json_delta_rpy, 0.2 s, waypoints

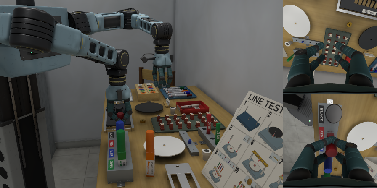R 384 67 139, 0 0 -100, 76 65 0, 0, tips 19 1 127, 19 6 131, -19 7 132, -19 1 127. L 435 323 215, 0 0 -100, -71 70 0, 26, tips 19 21 131, 19 -21 131, -19 -20 131, -19 20 131. Base. Camera 865 -627 487, -47 84 -29, 88 48 -2

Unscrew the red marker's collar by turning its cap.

{"right": {"position": {"x": -0.5, "y": -0.6, "z": -0.7}, "rotation": {"roll": -0.1, "pitch": 0.1, "yaw": 5.3}, "grip": 0.03, "thumb": {"thumb_x": -1.0, "thumb_y": -18.0, "thumb_z": 5.0}, "index": {"index_x": 0.0, "index_y": 11.0, "index_z": 0.0}, "middle": {"middle_x": 0.0, "middle_y": 10.0, "middle_z": -1.0}, "ring": {"ring_x": 0.0, "ring_y": -18.0, "ring_z": 5.0}}, "left": {"position": {"x": -0.3, "y": 0.1, "z": 0.1}, "thumb": {"thumb_x": 0.0, "thumb_y": -0.1, "thumb_z": 0.0}, "index": {"index_x": 0.0, "index_y": 0.0, "index_z": -0.1}, "middle": {"middle_x": 0.0, "middle_y": 0.7, "middle_z": -0.5}, "ring": {"ring_x": 0.0, "ring_y": -0.7, "ring_z": -0.5}}}
